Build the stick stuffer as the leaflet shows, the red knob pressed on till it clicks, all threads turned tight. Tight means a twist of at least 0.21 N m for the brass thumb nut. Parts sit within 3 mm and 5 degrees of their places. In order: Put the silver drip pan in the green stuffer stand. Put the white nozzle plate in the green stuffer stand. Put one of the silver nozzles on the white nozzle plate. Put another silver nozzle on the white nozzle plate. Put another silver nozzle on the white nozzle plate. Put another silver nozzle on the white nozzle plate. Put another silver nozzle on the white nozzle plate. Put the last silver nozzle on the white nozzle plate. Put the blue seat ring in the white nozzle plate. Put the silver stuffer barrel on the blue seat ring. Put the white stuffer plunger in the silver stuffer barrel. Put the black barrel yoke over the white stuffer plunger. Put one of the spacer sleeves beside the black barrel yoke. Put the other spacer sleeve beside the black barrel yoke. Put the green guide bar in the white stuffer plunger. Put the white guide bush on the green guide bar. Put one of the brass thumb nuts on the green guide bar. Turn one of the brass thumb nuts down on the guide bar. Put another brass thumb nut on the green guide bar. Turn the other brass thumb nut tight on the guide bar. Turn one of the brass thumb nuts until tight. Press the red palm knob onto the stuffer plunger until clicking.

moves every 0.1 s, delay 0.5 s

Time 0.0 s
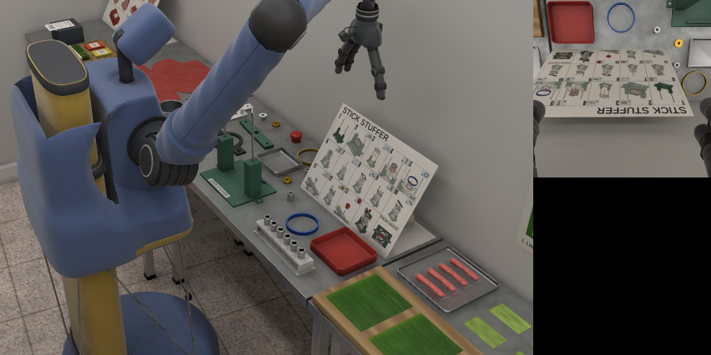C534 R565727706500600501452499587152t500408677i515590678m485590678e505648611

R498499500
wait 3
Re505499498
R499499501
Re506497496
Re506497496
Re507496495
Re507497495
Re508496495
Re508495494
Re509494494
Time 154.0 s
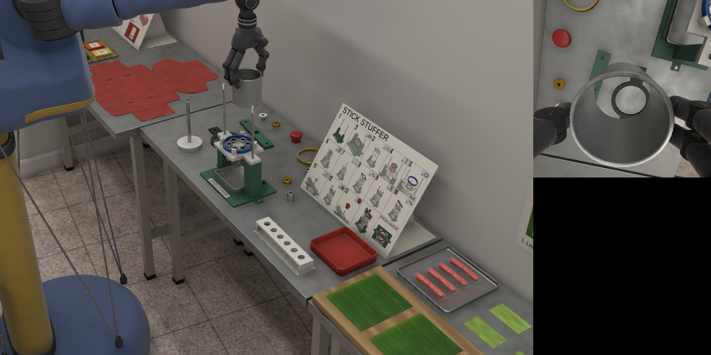C534 R485767791499600502426501432088t500443676i515554678m485554678e505645693

R484501449e494505450
R478504451e493507453
R474506456e492506461
R472507462e492507469
R477507475e495507479
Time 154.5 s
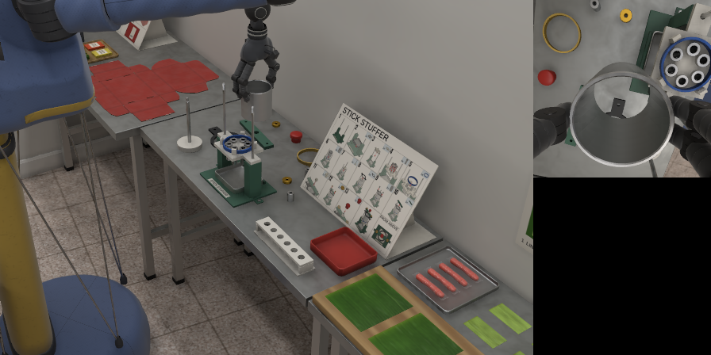C534 R492765763499600503426501433088t500443676i515554678m485554678e505643663

R485506486499500501500
R493504494
R497500499
hold
hold
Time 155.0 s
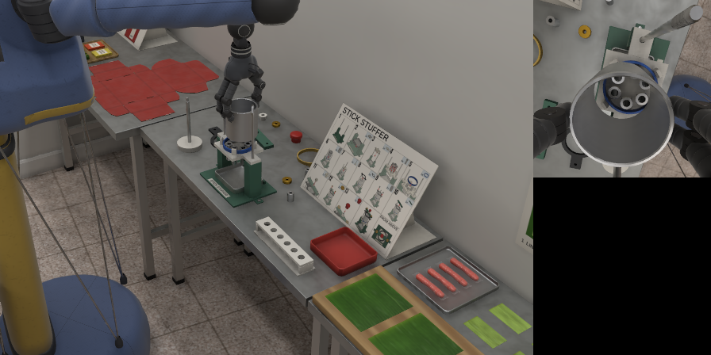C534 R480769739500600503426502433088t500443676i515554678m485554678e501645640

hold
R500500502
R501502503500500499500
R501503504
R501502504500499499500
R500502503
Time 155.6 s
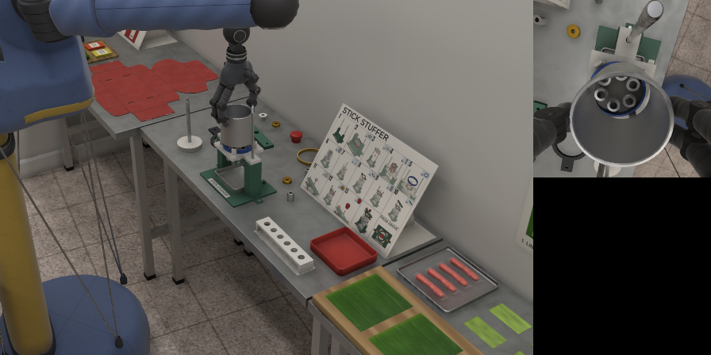C534 R477771736499600502426500433088t500443676i515554678m485554678e501647637

R499503501
hold
R498499500
hold
hold
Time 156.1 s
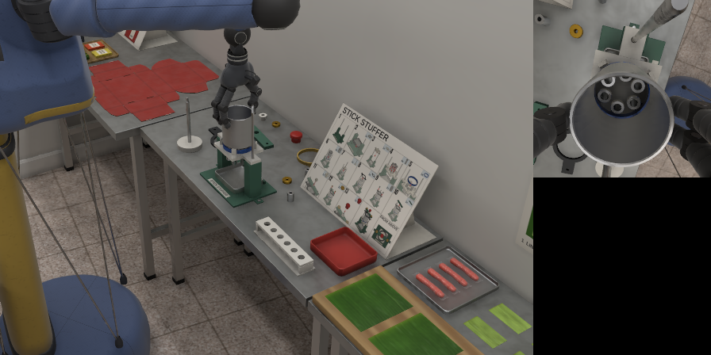C534 R479773738500600502426501432088t500443676i515554678m485554678e502648639

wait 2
R499499501t500510500i500492500m500492500
Rt500501500i500499500m500499500
R498498501t500498500i500501500m500501500
Rt500497500i500503500m500503500
Rt500497500i500504500m500504500
Rt500493500i500509500m500509500
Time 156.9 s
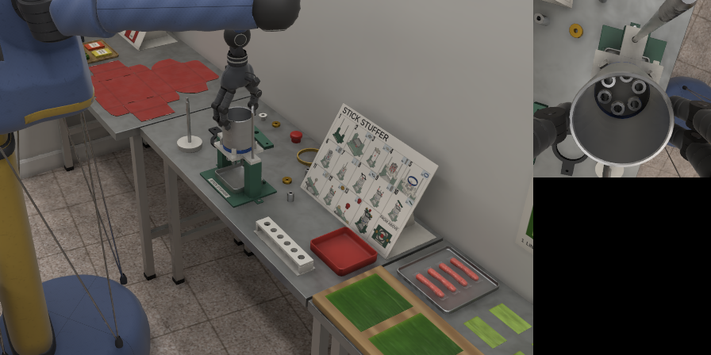C534 R479774738500600502426501432088t500443676i515554678m485554678e502649640

R499498500t500495500i500507500m500507500
hold
hold
hold
hold
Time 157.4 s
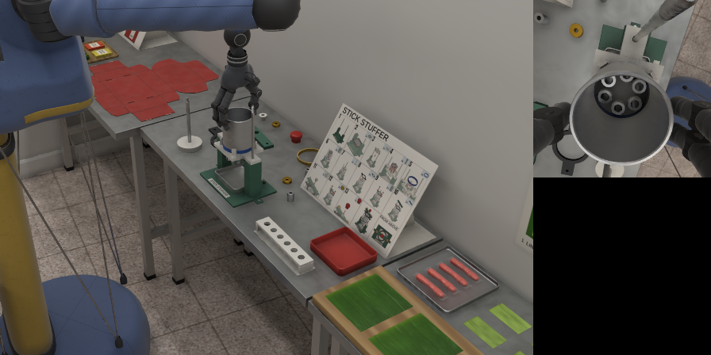C534 R478774738500600502426501432097t500439677i515558678m485558678e502649640

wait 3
R498494501
R498486501
R498481500
R499482500
R499488500
R499494501
hold
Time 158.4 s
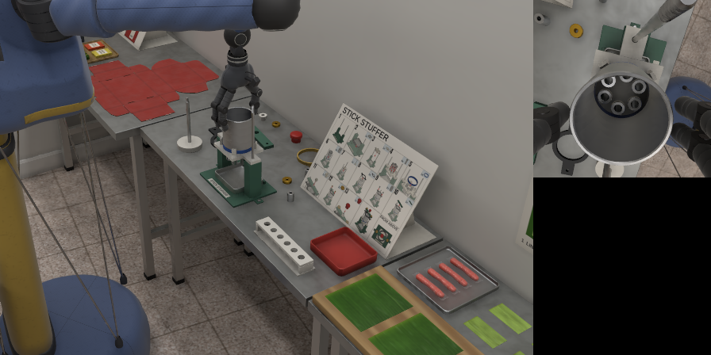C534 R479773738500600502426501432106t500435677i515564678m485564678e502648639

hold
hold
R494495508t500513500i500492500m500492500
R489491517t500516500i500488500m500489500e503492518
R482488529i500488500m500489500
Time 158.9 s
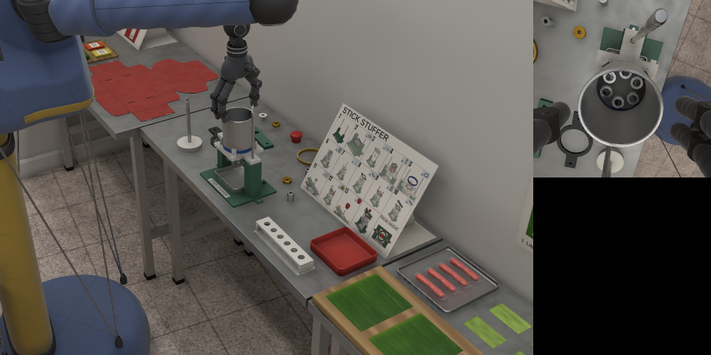C534 R478767738500600502426501432106t500434677i515564678m485564678e501645638

R476487538t500505500i500488500m500488500e505481546
R471490543i500488500m500488500e503474557
R467494543t500502500i500488500m500488500e502482558
R463499541500499500500t500511500i500488500m500488500
R462504539t500512500i500488500m500488500
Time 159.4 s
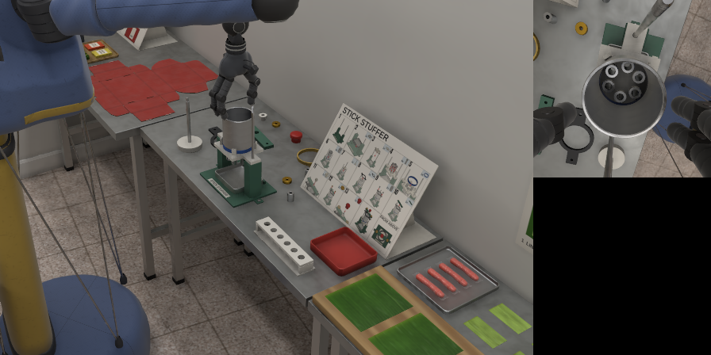C534 R477765741500600502426501432090t500445677i515557678m485558678e502643642

R462510538t500512500i500488500m500488500
R462515537t500512500i500488500m500488500e499513555
R463519537t500512500i500495500m500494500e495515558
R465521538501499499500t500503500i500499500m500499500
R469521536t500505499i500495499m500495499
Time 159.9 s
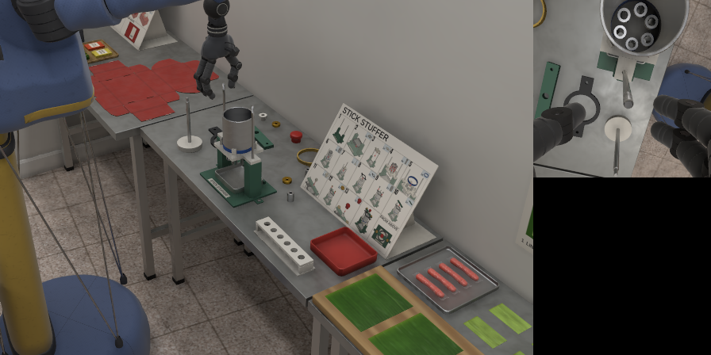C534 R461762763500600501427501432065t500453677i515540678m485540678e504633673

R474520533t500504500i500498500m500498500
R481516525t500507499i500496499m500495499
R489511516t500502500i500500501m500499500
R495505507m500501500
Ri500501500m500501500
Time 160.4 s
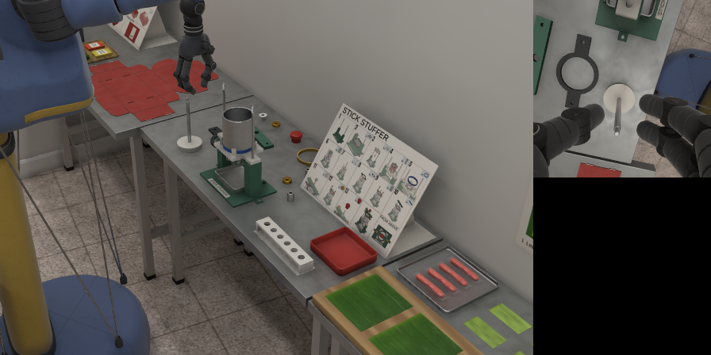C534 R441771783500600501427501431034t500470677i515527678m485527678e502640706

R499499500500500500500
hold
hold
hold
hold
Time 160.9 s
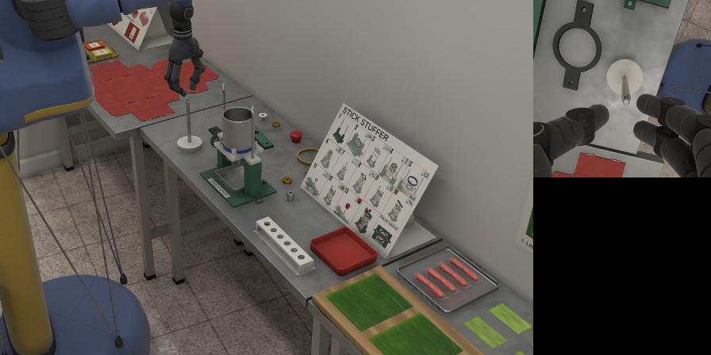C534 R433779794500600501427501431026t500475676i515524678m485524678e499648722

R498499500
hold
R498499500
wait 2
R497508499500500501500e502506497
R496518498
R497525499
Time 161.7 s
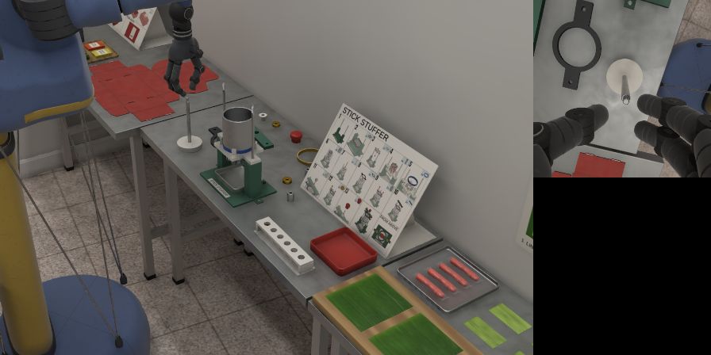C534 R433779794500600501427501431027t500474676i515525678m485524678e499648722

R498528500
R498524500
R499515500
R498507500
hold
hold
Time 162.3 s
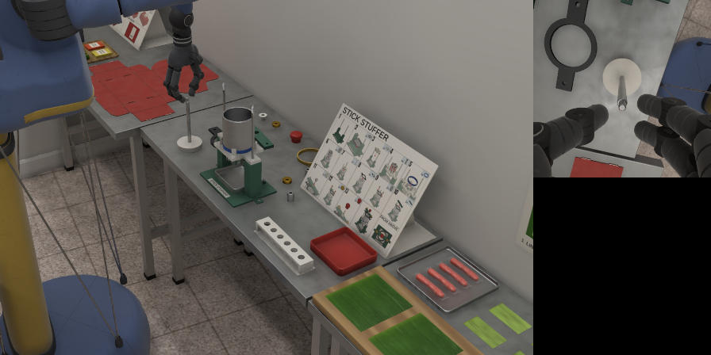C534 R432785794499600501427500431027t500474676i515525678m485524678e499653723

hold
Rt500504500i500496500m500496500
hold
Rt500504500i500496500m500496500
Rt500504500i500496500m500496500
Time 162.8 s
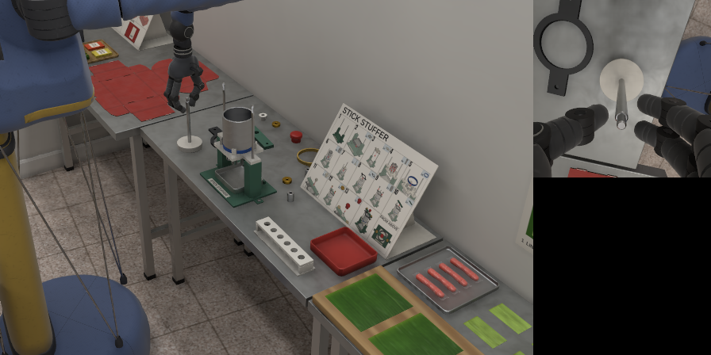C534 R432793794499600501427500431027t500474676i515525678m485524678e500660724

Rt500504500i500496500m500496500
Rt500504500i500496500m500496500
Rt500504500i500496500m500495500
Rt500504500i500496500m500496500
Rt500504500i500496500m500495500
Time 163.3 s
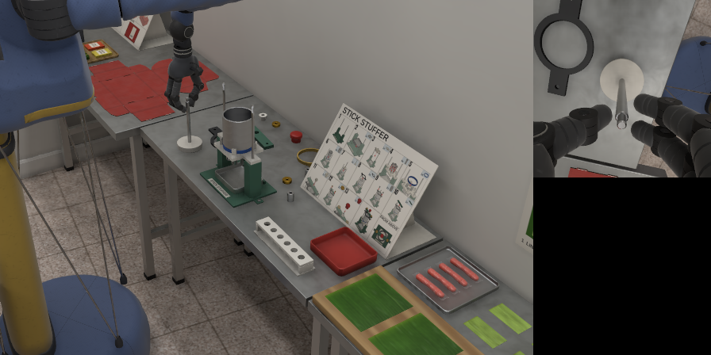C534 R432793794499600501427500431019t500478676i515521678m485520678e500660724

Rt500499500i500496500m500495500
R499499500i500495500m500495500
Rt500499500i500501500m500495500
Rt500503499i500499499m500499499
Rt500507498i500496498m500498498
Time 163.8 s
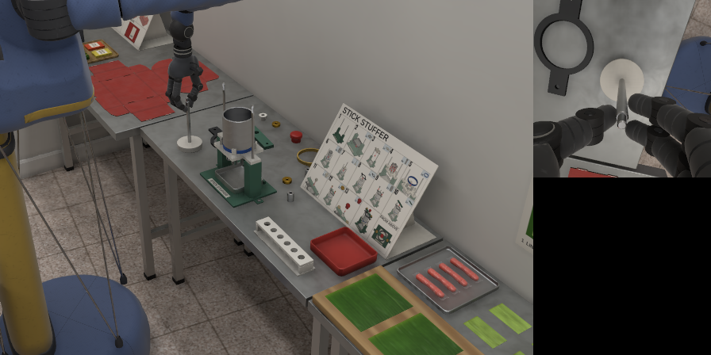C534 R432793794499600501427500431007t500484676i515515678m485514678e500660724

hold
hold
hold
Ri500495498
hold
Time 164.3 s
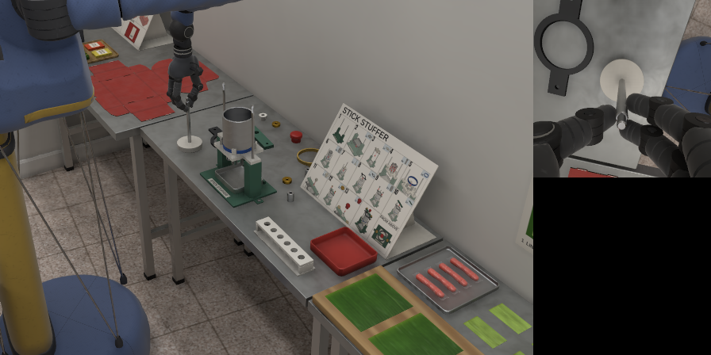C534 R432793794499600501427500431004t500484676i515513678m485508677e500660724

hold
R499496501m500499500
R499494501i500494498
R499490500t500505498
R498487500m500499500
R499484500t500506497i500493497m500498499e501487495
R501481500t500507497i500492497e500485495
R504477499t500508497i500491497m500497499e501483491
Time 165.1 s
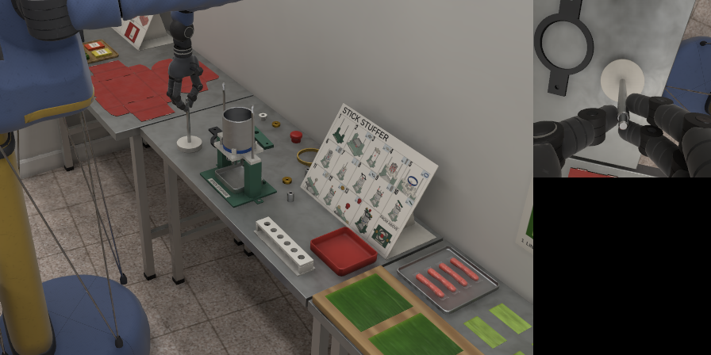C534 R432793794499600501427500431001t500486676i515513678m485507676e500660724

R507475498t500509497i500490496e504482484
R512473496i500489496m500498499e504480480
R517470494i500488495m500498499e504477476
R521467493e504476472
R524464492e503474469
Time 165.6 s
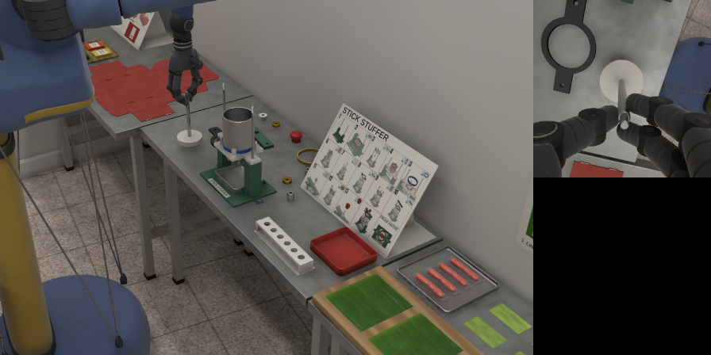C534 R433786793499600502427501431000t500487676i515513678m485505675e500654722

R528463490e502474466
R530461489e502474462
R532460489499501501500e500475462
R533460488e499476461
R533462486e498478461
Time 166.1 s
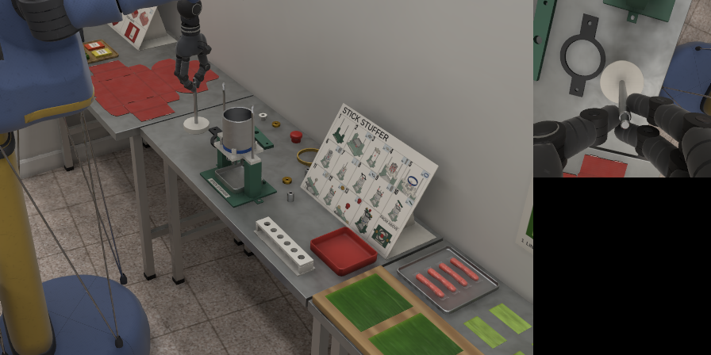C534 R441772791499600502428501431000t500488676i515513678m485503675e501642712

R532462484e497480462
R531463482e496481462
R530465479500501500500e494482462
R527469476e493484462
R523472474e493487463
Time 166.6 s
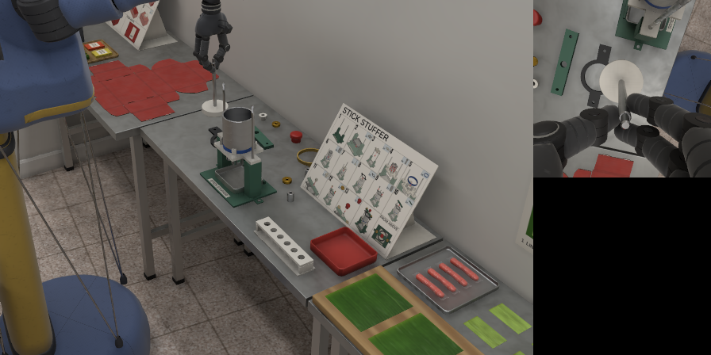C534 R458752784499600501427500432000t500488676i515513678m485503675e501628692

R518476471e488478465
R512481467e486477464
R505486465e489488463
R500491464e492499461
R496496464e493502463
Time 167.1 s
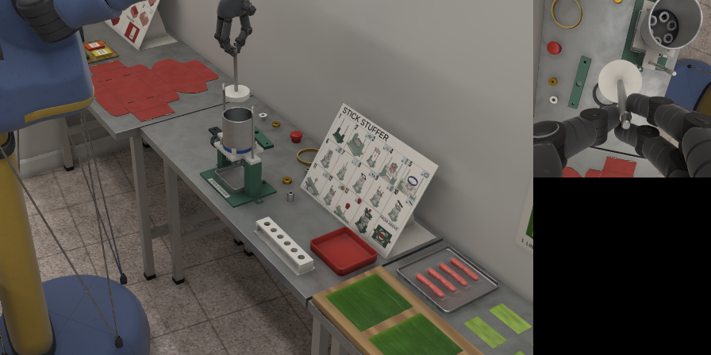C534 R476733773498600502427500432000t500488676i515513678m485503675e498617670

R493499467e490495468
R491502472e489490475
R490503477e491495479
R490502482499501500500e495502482
R492502487e498505486
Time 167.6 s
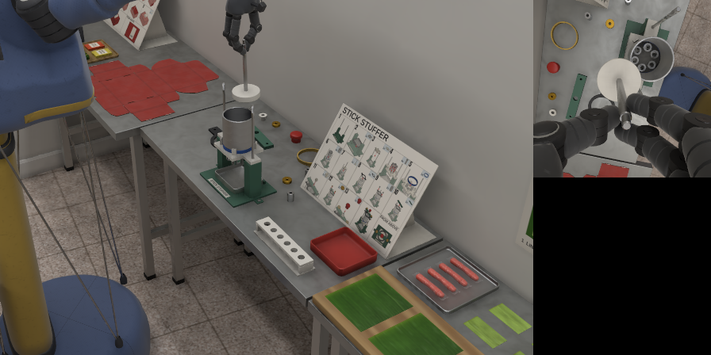C534 R482725755499600502427500432000t500488676i515513678m485503675e493609650

R495502492e499504491
R496501496
hold
hold
hold
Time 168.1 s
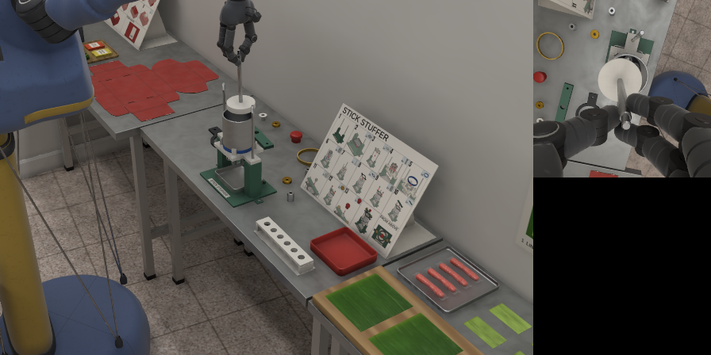C534 R478727740499600502426500432000t500488676i515513678m485503675e488607637

hold
hold
R498498501
hold
hold
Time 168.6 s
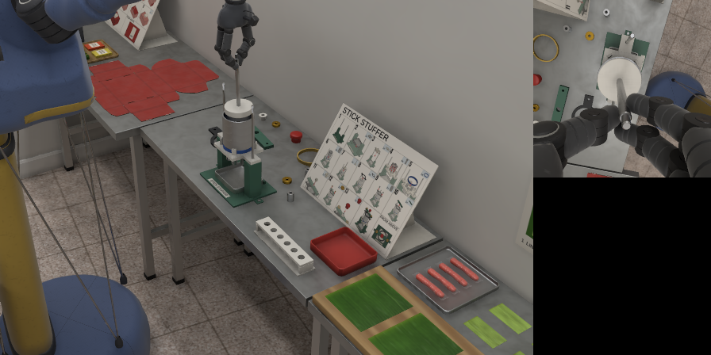C534 R477728738499600501426500433000t500488676i515513678m485503675e487607635

hold
R499502503499499500500
R500506506498499501500i500487495m500498500
R500507505
R499507502
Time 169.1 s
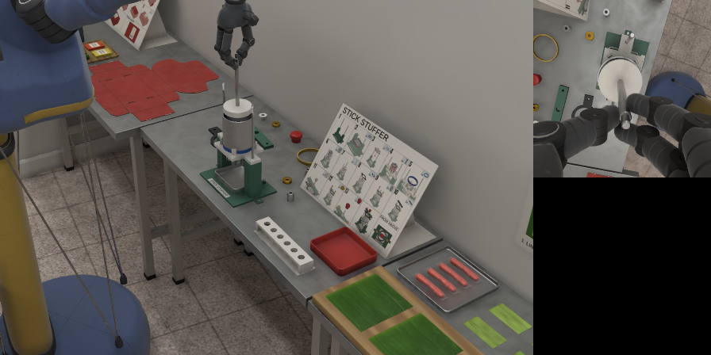C534 R477728738499600501426500433000t500488676i515513678m485503675e487607635

R498510500
R498515500
R498521501
R499524501e508515504
R499526501e508515504
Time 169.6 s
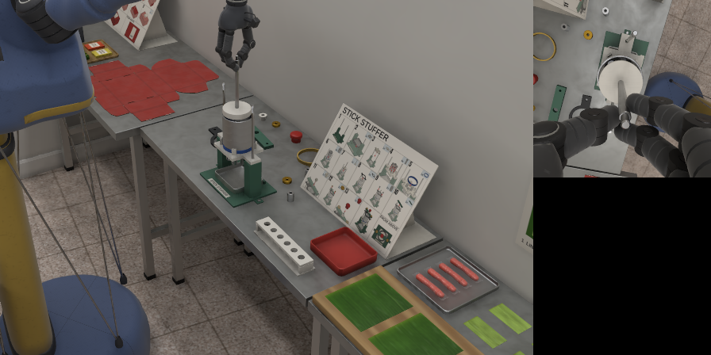C534 R477731739498600499427498432000t500488676i515513678m485503675e489608639

R498525501e508518503
R498525500e507518504
R498523500e507518502
R498518500e505514501
R498512500
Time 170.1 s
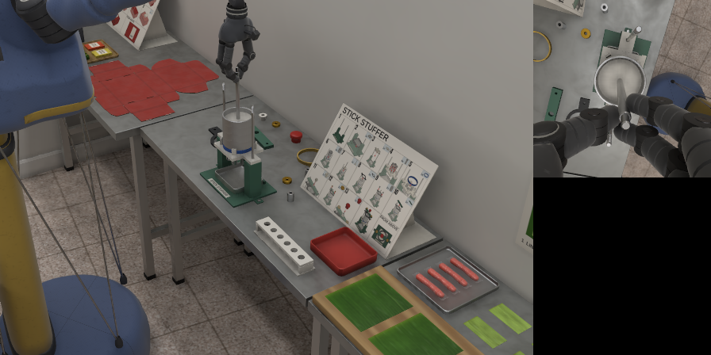C534 R477741739497600499427497432000t500488676i515513678m485502675e493614641

R498505501
hold
hold
R499498500
hold
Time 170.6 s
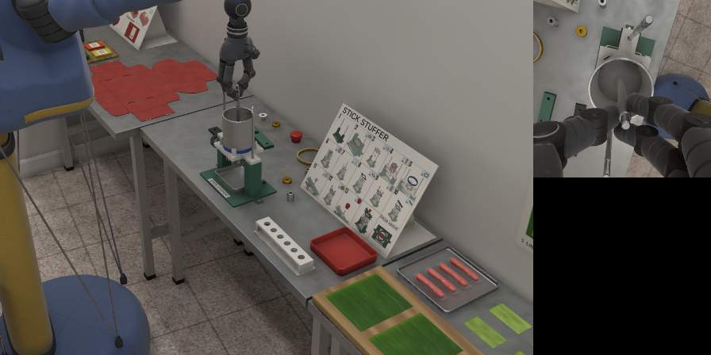C534 R477755739497600499427498432000t500488676i515513678m485502675e497622645

hold
Rt500504498i500493497
Rt500499500i500499500m500499500
Rt500499500i500502500m500502500
Rt500498500i500503500m500504500
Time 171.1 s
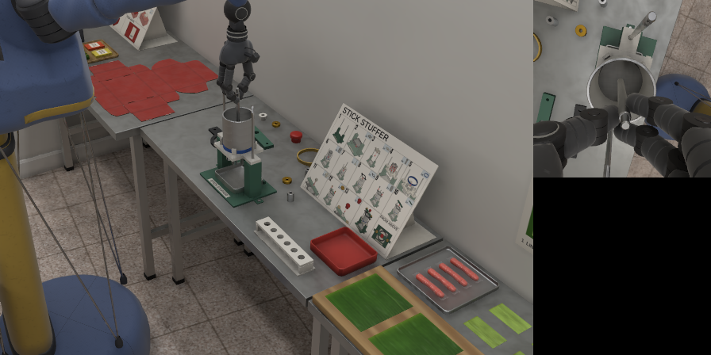C534 R477756740498600500427498432000t500488676i515513678m485502675e497623645

Rt500497500i500504500m500505500
Rt500492500i500508500m500513502
Rt500492500i500506500m500514502
Rt500495500i500503500m500512502
hold
Rm500503501
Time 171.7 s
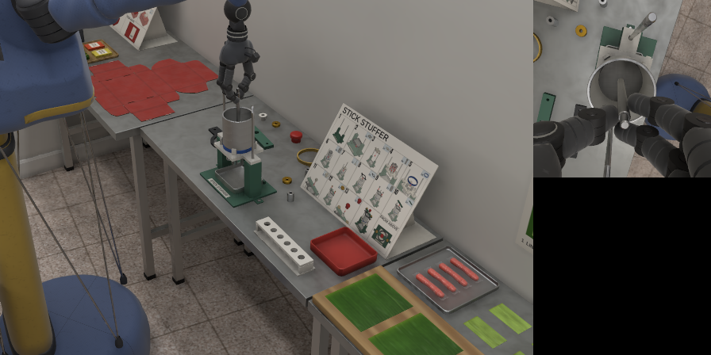C534 R477756740498600500427498432001t500486676i515515678m485503675e497623645

hold
Rm500501500
R498495501m500501500
R498488501
R498482500
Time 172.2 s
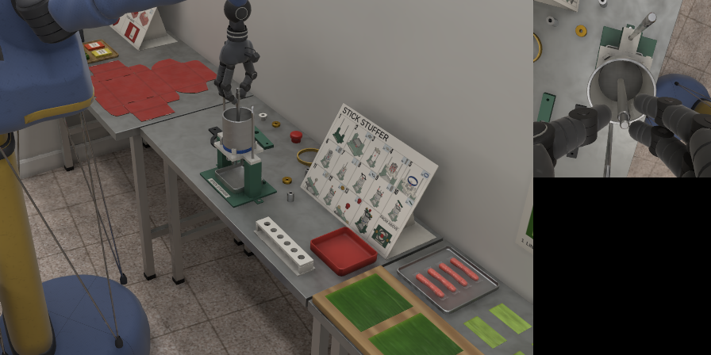C534 R477756739498600500427498432020t500478676i515521678m485519677e497623645

R498477500
R498478501
R499483501e495491495
R499490501e497494497
hold
hold
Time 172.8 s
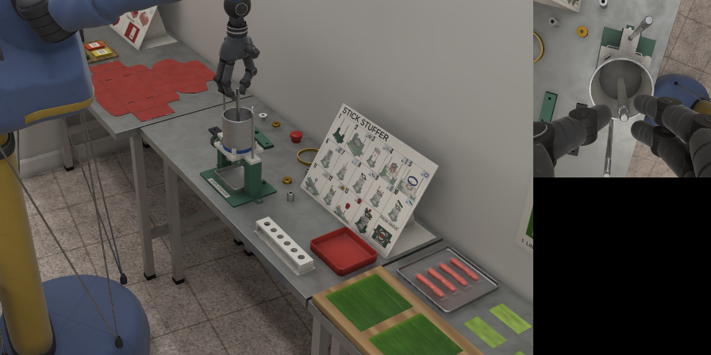C534 R477752739498600500427498432020t500478676i515521678m485521678e496621644

hold
hold
Rt500496502i500503501m500504502
Rt500480506i500520505m500520505
Rt500455507i500539505m500542506
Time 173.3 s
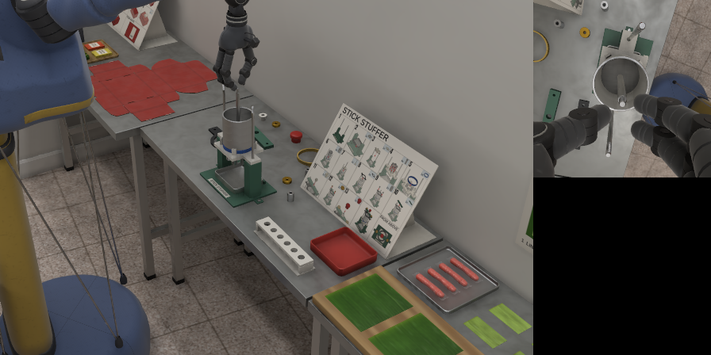C534 R477745740498600500427498432021t500478676i515521678m485521678e494616642

Rt500445501i500557500m500559500
Rt500454495i500551495m500546496
Rt500474493i500532494m500530493
Rt500485495
hold
hold
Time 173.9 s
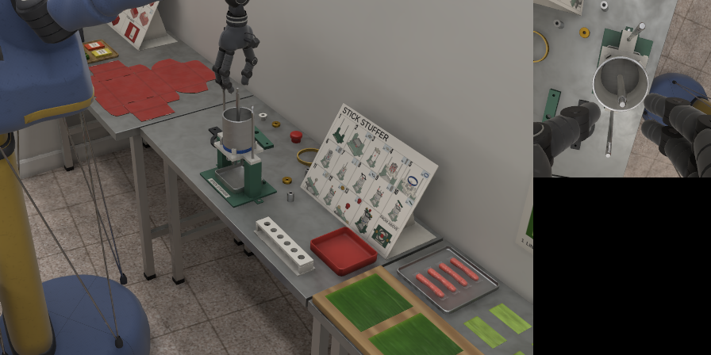C534 R477745739498600499427498432060t500457683i515540683m485540683e494616642

R495501507500499500500t500509500i500493500m500492500
R492504516500498500500t500513500i500489499m500488500
R487511528500497499500i500490499m500489499
R483519537500496499500t500509499i500490499m500490499e512509545
R481525542500495500500t500507500i500489500m500489500e512513552
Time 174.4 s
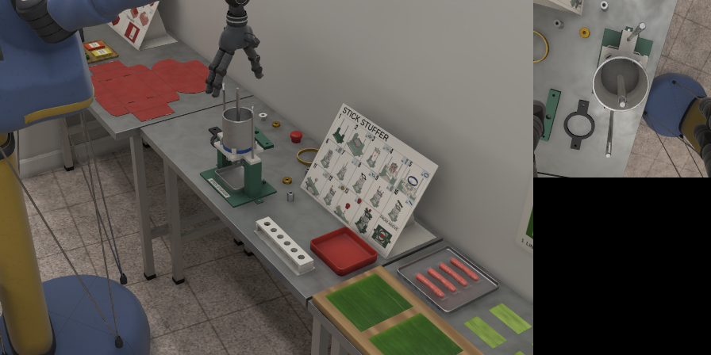C534 R477745739498600499427498432152t500407677i515590679m485590678e494616642

R482529542500495500500t500507500i500488500m500487500e512519552
R484532541501494499500t500506500i500488500m500487500e510521551
R486534540502493499500t500507500i500488500m500488500
R489536538501493499500t500507500i500488500m500488500
R493538537501493499500t500508500i500488500m500488500
